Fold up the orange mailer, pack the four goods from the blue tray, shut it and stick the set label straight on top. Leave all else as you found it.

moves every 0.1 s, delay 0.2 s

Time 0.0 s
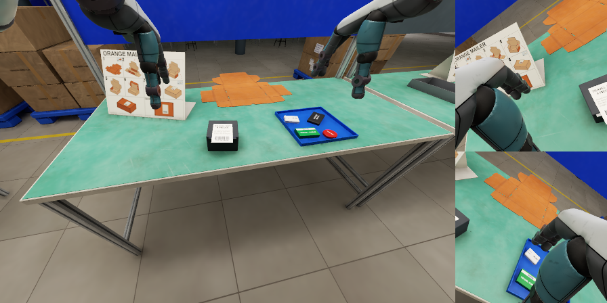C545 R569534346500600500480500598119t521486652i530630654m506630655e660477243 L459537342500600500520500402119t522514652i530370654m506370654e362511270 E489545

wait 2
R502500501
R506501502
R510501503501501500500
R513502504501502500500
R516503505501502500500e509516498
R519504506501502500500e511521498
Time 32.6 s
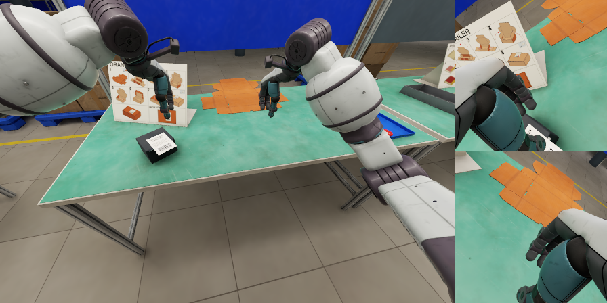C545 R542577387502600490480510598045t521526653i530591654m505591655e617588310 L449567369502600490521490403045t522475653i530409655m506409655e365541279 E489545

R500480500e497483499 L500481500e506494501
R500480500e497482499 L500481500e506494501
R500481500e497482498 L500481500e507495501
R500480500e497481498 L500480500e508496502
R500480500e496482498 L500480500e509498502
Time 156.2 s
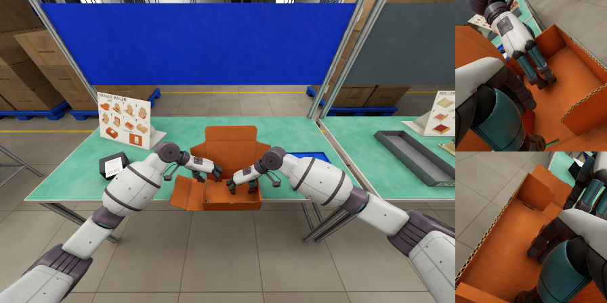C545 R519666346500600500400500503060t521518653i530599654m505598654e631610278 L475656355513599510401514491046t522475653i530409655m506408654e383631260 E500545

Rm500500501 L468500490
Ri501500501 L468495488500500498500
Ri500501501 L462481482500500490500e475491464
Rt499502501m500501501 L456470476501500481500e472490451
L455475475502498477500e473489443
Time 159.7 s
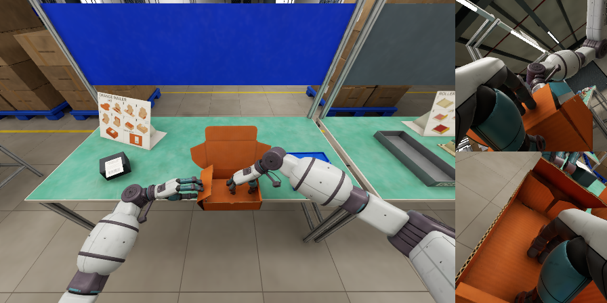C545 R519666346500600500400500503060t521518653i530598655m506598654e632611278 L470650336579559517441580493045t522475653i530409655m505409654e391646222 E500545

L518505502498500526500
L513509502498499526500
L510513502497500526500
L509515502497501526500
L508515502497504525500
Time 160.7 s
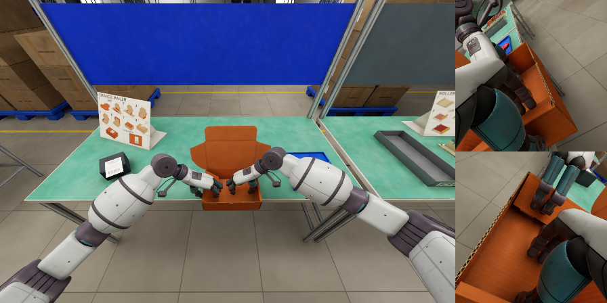C545 R519666346500600500400500503060t521518653i530599655m506598654e631611277 L479659337512599506401513498046t522476653i530409655m506408654e378630252 E500545

Lt500498500
Rm499500500 L500504501500500504500m500502500
L500507501499500508500t500499500
L500509501499500509500
L499511502500500509500i500501500
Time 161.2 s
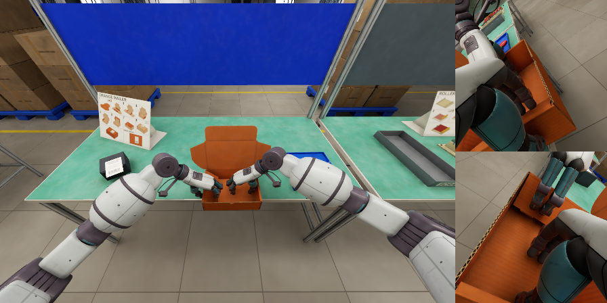C545 R519666346500600500400499503060t521518653i530598654m506598654e632611278 L479660337507600506400507497045t522474653i530409655m506409654e378630254 E500545

L498511502500500508500
L498511501499500506500
Ri500500501 L498509501
L498507502i500501500
hold
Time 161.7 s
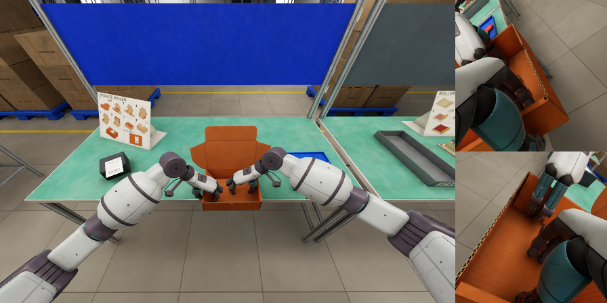C545 R519666346499600500400499503060t521518653i530598655m506598654e632611278 L477665337495600505400495497044t522474653i530409655m506410654e379629257 E500545

hold
L500501501
Lm499500500
Ri500501500
hold
L499502501500500498500t500498500
L497502501500500495500t500496500i500501500m501500500
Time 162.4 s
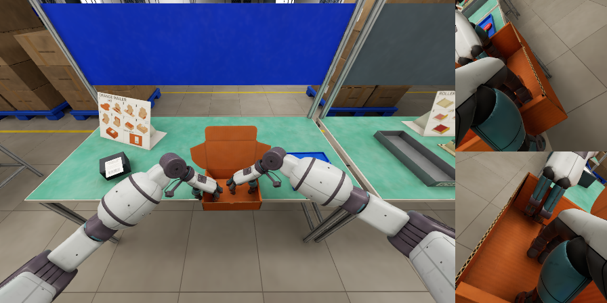C545 R519666346499600500400499503060t521518653i530598655m506598654e632611278 L477666337495600505400495497044t522474653i530409655m505409654e379629257 E500545

L495501501500500492500i500501500
L494501501500500491500t500496500i500501500
Ri500501499 L494501502500500491500t500497500
L495502502500500492500t499497500i500501500
L495502502500500493500t499497500
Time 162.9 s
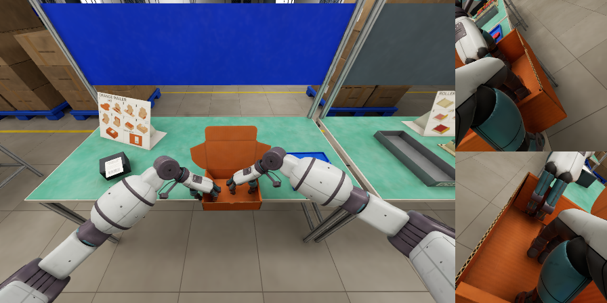C545 R519666346499600500400499503060t521518653i530598655m506598654e632611278 L476666337509599505400509498041t522469653i530408655m506408655e377630251 E500545

Rt500501501 L495502501500500493500
Ri500500501 L496501501500500493500t500497501
L497501501500500494500
L497501502500500496500t500497500
Lt500495500
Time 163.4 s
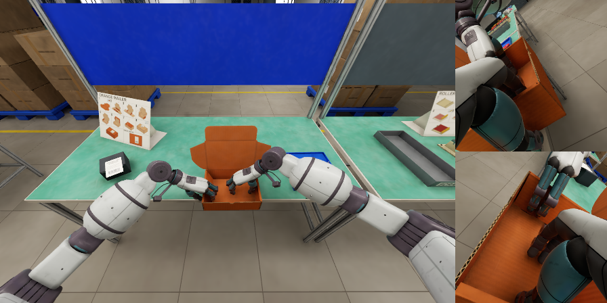C545 R519666346500600500400500503060t521518654i530598654m506598654e632611278 L474666337521598506402522498037t521466654i530408655m506408655e375630246 E500545

Lt500495500m500501500
Lt500496500
Lt500496500
L500501501t500495500
hold
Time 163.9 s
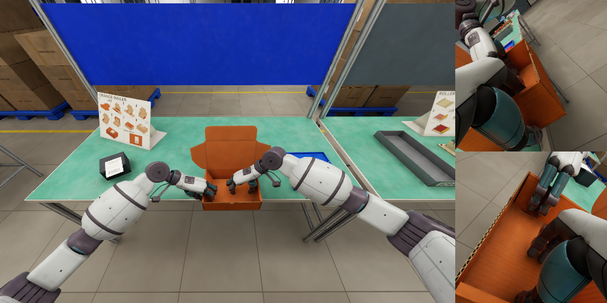C545 R519666346500600500400500503060t521518654i530599655m506598654e632611278 L474666337523597506403523498032t521460654i530408655m506408655e375631245 E500545

L500501501500500499500t500496500
Ri500499500 Lt500495500
Lt500493498i500506499m500503499
Rt500500499 Lt502480492i500515497m500508498
L500501501500500499500t504468485i500524494m500513496
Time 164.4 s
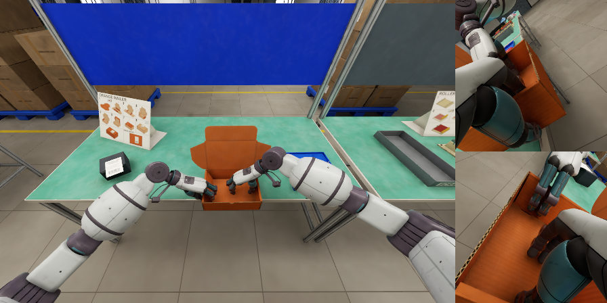C545 R519666346500600500400500503060t521518654i530598655m506598654e632611278 L474666337524597506403524498027t522455654i530408655m506408655e375631245 E500545

L500501501t504466484i499524493m500512496
Li499523493m500512496
Lm500511497
Rt500502501
Ri499500501 Li500521494
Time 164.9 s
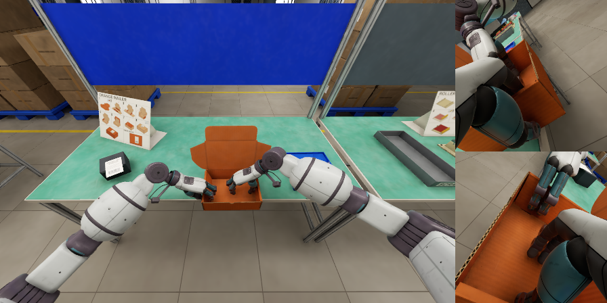C545 R519666346499600500400499503060t521517653i530598654m506598654e632611278 L474666337524597506403525498019t521452653i529414654m506413653e375631244 E500545

Ri499501501m501501501
hold
L501500501500500499500
Rt501502500i500501500m499500500
L501500501500500499500
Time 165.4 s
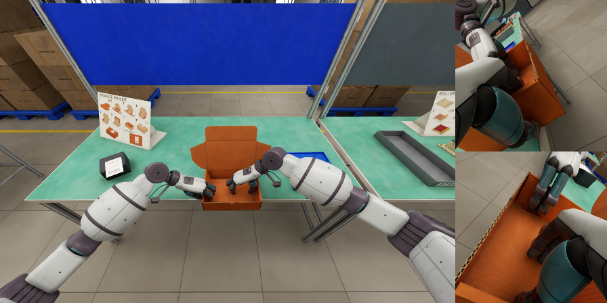C545 R519666346499600500400499502060t521517653i530598655m506598655e632611278 L474666337525597506403525498015t521452652i530417653m506416653e375631244 E500545

hold
Ri500501500 L502500502500500499500
hold
hold
hold
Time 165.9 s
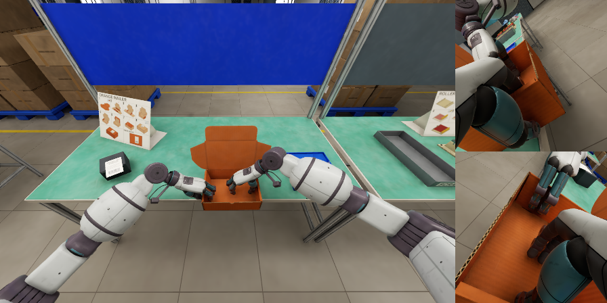C545 R519666346499600500400499502060t521517653i530598655m505598655e632611278 L474666337526596506403526498014t521452652i530417653m506416653e375631244 E500545

Rm500500499 L502500501500500499500
Lt504468484i500516495m500505498
Ri500501500
Rt501502500m500500501 L502500501499500499500
hold
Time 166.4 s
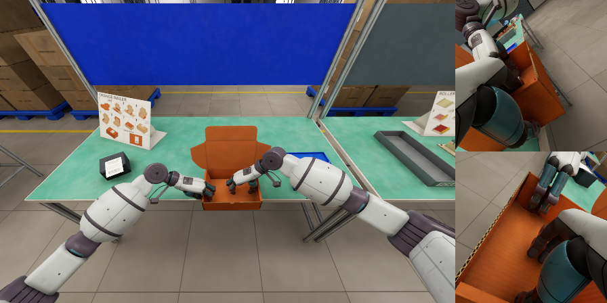C545 R519666346500600500400500502060t522517653i530598655m505598654e632611278 L474666337526596507404527498014t522451652i530417653m506416653e375631243 E500545

L502499501500500499500
hold
Rt500503501
Ri500502501
hold
Rm501500500 L501497502
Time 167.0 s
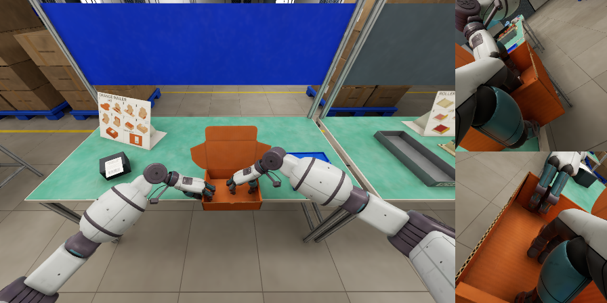C545 R519666346500600500400500502060t522518653i530598655m505598655e632611278 L473666337527596506404527497013t522450652i530417653m506416653e375631243 E500545

L500495503500500501500
L500494503500500503500t504468485i499518495m500507499
Rt500502500i500502500 L501493502500500504500
Rm499500500
Lt504470486i500516495m501506498
